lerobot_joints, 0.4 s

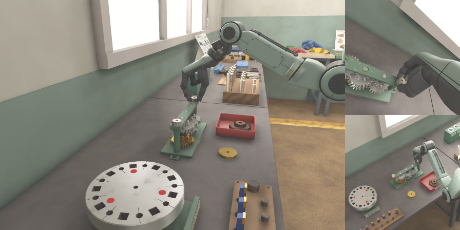R joints 12 12 105 1 -80 -1, 639 -91 120, 0 0 -100, 98 -17 0, 16, tips 15 37 148, 32 70 149, 7 74 150, -13 52 67. Torso joints 743. Base. Camera 417 767 395, 32 -87 -37, -94 -34 -1
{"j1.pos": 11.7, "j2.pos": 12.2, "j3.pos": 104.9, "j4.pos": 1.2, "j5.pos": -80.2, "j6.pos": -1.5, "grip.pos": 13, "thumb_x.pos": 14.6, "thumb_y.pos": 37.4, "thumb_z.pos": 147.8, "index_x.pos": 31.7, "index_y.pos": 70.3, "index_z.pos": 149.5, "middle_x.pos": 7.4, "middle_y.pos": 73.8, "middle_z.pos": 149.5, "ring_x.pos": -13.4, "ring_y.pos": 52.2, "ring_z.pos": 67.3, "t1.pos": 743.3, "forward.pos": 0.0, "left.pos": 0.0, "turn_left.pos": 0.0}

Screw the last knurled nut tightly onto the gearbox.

{"j1.pos": 8.1, "j2.pos": 12.1, "j3.pos": 105.1, "j4.pos": -9.3, "j5.pos": -81.1, "j6.pos": 13.8, "grip.pos": 0, "thumb_x.pos": 27.6, "thumb_y.pos": 73.4, "thumb_z.pos": 132.8, "index_x.pos": 27.9, "index_y.pos": 54.0, "index_z.pos": 142.9, "middle_x.pos": 6.5, "middle_y.pos": 55.8, "middle_z.pos": 141.5, "ring_x.pos": -13.4, "ring_y.pos": 52.3, "ring_z.pos": 67.4, "t1.pos": 743.4, "forward.pos": 0.0, "left.pos": 0.0, "turn_left.pos": 0.0}
